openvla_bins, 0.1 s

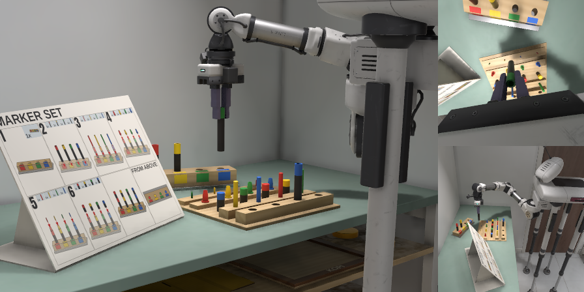R 5 -78 1758, 0 99 15, 76 -10 64, 17. Base. Camera 429, 1 -99 -17

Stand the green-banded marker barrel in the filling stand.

120 127 145 128 128 128 0 128 128 128
